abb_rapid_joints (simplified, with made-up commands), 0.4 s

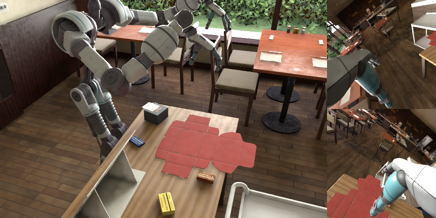R joints 82 30 -47 99 45 -101 46, 770 -105 468, 0 0 -100, 100 0 0, 119, tips 21 -14 152, 30 130 154, 6 130 155. L joints 54 65 -13 101 64 -89 16, 664 533 452, 0 0 -100, -100 0 0, 119, tips 21 13 152, 30 -130 154, 6 -130 154. Torso joints 550. Base. Camera 1151 -1479 1111, -34 77 -54, 92 40 -1
T_ROB_R: MoveAbsJ [82.4,29.5,-47.1,99.0,44.7,-101.2,45.9], v10, fine, tool0;
T_ROB_R: g_MoveTo 119.0;
T_ROB_R: Set_thumb [21.3,-13.6,151.9];
T_ROB_R: Set_index [30.0,129.6,153.6];
T_ROB_R: Set_middle [5.7,130.3,154.5];
T_ROB_L: MoveAbsJ [53.8,65.0,-12.7,101.3,64.5,-88.9,15.6], v10, fine, tool0;
T_ROB_L: g_MoveTo 119.0;
T_ROB_L: Set_thumb [21.4,13.5,151.9];
T_ROB_L: Set_index [29.9,-129.6,153.6];
T_ROB_L: Set_middle [5.8,-130.1,154.5];
Set_torso [549.9];
Set_base [0.0,0.0,0.0];

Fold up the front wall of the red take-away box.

T_ROB_R: MoveAbsJ [82.4,29.5,-47.1,99.0,44.7,-101.2,46.0], v30, fine, tool0;
T_ROB_L: MoveAbsJ [53.7,65.1,-12.6,101.2,64.5,-88.8,15.6], v40, fine, tool0;
Set_base [4.6,-20.6,2.0];
